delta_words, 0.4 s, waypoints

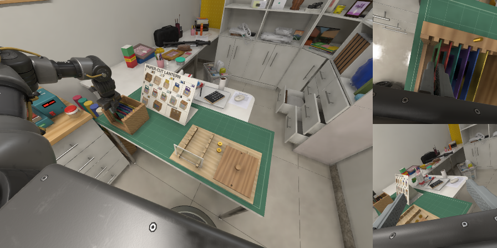R 530 261 131, -27 7 96, 96 15 26, 110. L -437 514 548, -27 95 16, 49 -1 87, 6. Base. Head 18 49. Camera 644, 0 76 65, 100 0 0

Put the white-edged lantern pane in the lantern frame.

R right 0 L left 1 up 19 near 1 tipaway 0 open 2 B500500500 E500500
